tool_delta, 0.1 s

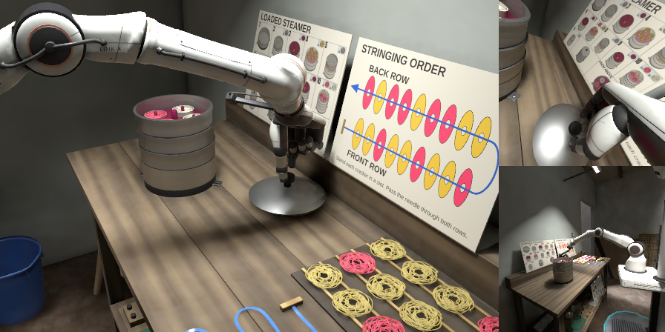R 85 527 1027, 0 100 0, 35 0 94, 30, tips 21 31 177, 21 103 178, 9 61 105, -14 57 94, -30 55 84. Base. Camera 613, -1 45 89, 100 1 0

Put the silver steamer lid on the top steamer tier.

R500500513500500500501t500500500i500500500m500500500r500500500l500500500 B500500500
